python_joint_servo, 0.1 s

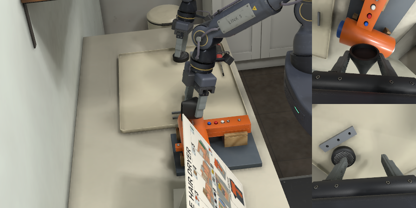R joints 27 34 -3 95 1 34 -11, 491 -387 826, 24 18 -95, 33 91 25, 78. L joints -25 33 -8 100 -33 46 57, 502 117 928, 23 8 -97, -31 95 1, 63. Torso joints 485. Base. Camera 617 1322 1810, -1 -81 -58, -99 7 -9
right.servo_j([0.472, 0.597, -0.051, 1.665, 0.016, 0.590, -0.198])
right.gripper.move(0.078)
left.servo_j([-0.436, 0.583, -0.142, 1.752, -0.575, 0.800, 1.001])
left.gripper.move(0.063)
torso.move(0.485)
base.move(0.000, 0.000, 0.000)

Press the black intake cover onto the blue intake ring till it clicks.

right.servo_j([0.333, 0.612, -0.215, 1.673, -0.087, 0.529, -0.018])
left.servo_j([-0.460, 0.590, -0.194, 1.738, -0.559, 0.826, 1.132])
left.gripper.move(0.052)
